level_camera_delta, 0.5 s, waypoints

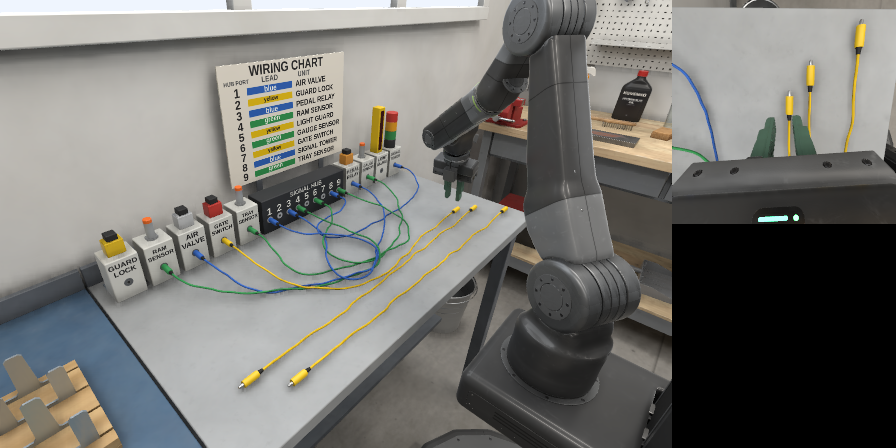R 347 493 1007, 15 97 20, 79 0 -61, 21. Base. Camera 556, 1 51 86, 100 -1 0

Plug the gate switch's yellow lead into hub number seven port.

R519522508501509500500 B500500500
